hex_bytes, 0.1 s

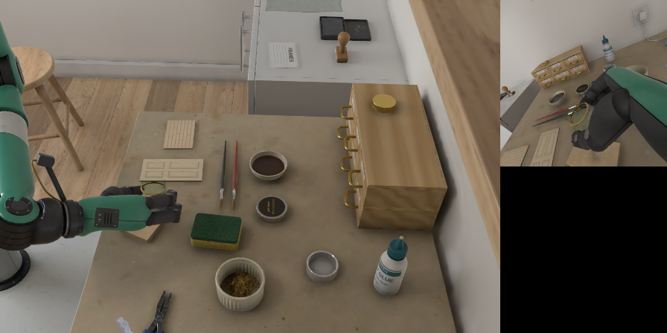R -187 773 703, 30 55 78, 94 -5 -33, 50, tips 22 21 153, 30 89 155, 6 94 155. Camera 869, 0 70 71, 100 0 0

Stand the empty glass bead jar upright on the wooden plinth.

7E77A782B7F58E7820B54800800800800800800800800800
